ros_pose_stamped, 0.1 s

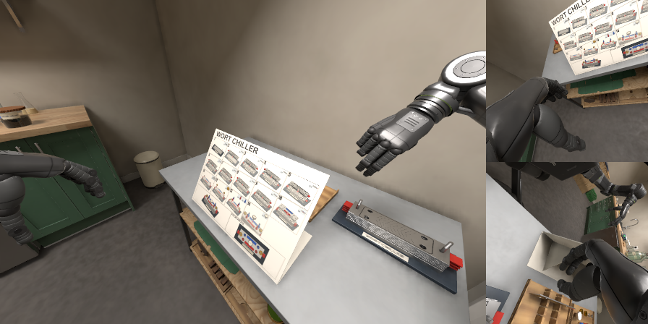R 538 -297 261, 28 19 -94, -56 83 0, 15, tips 15 32 124, 24 62 125, 6 61 125, -10 40 66, -21 39 60. L 401 315 258, 0 0 -100, -94 34 0, 88, tips 15 5 124, 21 -98 125, 4 -99 126, -12 -99 122, -28 -99 105. Base. Head 1 18. Camera 208 2 478, 85 1 -52, 1 -100 0
right_pose: {position: {x: 0.5383, y: -0.2975, z: 0.2614}, orientation: {x: -0.289, y: 0.942, z: 0.052, w: 0.165}}
right_gripper: {position: 0.0145}
right_thumb: {thumb_x: 0.0150, thumb_y: 0.0321, thumb_z: 0.1241}
right_index: {index_x: 0.0241, index_y: 0.0617, index_z: 0.1249}
right_middle: {middle_x: 0.0063, middle_y: 0.0615, middle_z: 0.1251}
right_ring: {ring_x: -0.0100, ring_y: 0.0405, ring_z: 0.0663}
right_little: {little_x: -0.0214, little_y: 0.0395, little_z: 0.0596}
left_pose: {position: {x: 0.4014, y: 0.3148, z: 0.2585}, orientation: {x: 0.573, y: -0.820, z: 0.002, w: 0.001}}
left_gripper: {position: 0.0885}
left_thumb: {thumb_x: 0.0151, thumb_y: 0.0050, thumb_z: 0.1244}
left_index: {index_x: 0.0210, index_y: -0.0982, index_z: 0.1252}
left_middle: {middle_x: 0.0040, middle_y: -0.0988, middle_z: 0.1255}
left_ring: {ring_x: -0.0124, ring_y: -0.0992, ring_z: 0.1218}
left_little: {little_x: -0.0275, little_y: -0.0986, little_z: 0.1052}
base: {forward: 0.0000, left: 0.0000, turn_left: 0.000}
head: {pan: 0.011, tilt: 0.320}

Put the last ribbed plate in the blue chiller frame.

right_pose: {position: {x: 0.5375, y: -0.2992, z: 0.2618}, orientation: {x: -0.289, y: 0.942, z: 0.052, w: 0.165}}
right_gripper: {position: 0.0147}
right_thumb: {thumb_x: 0.0150, thumb_y: 0.0320, thumb_z: 0.1242}
right_index: {index_x: 0.0242, index_y: 0.0620, index_z: 0.1254}
right_ring: {ring_x: -0.0101, ring_y: 0.0398, ring_z: 0.0655}
right_little: {little_x: -0.0212, little_y: 0.0395, little_z: 0.0597}
left_pose: {position: {x: 0.4004, y: 0.3135, z: 0.2596}, orientation: {x: 0.572, y: -0.820, z: 0.002, w: 0.000}}
left_gripper: {position: 0.0888}
left_thumb: {thumb_x: 0.0151, thumb_y: 0.0049, thumb_z: 0.1244}
left_index: {index_x: 0.0210, index_y: -0.0983, index_z: 0.1251}
left_middle: {middle_x: 0.0041, middle_y: -0.0984, middle_z: 0.1253}
left_ring: {ring_x: -0.0124, ring_y: -0.0991, ring_z: 0.1218}
base: {forward: 0.0213, left: 0.0231, turn_left: 0.087}
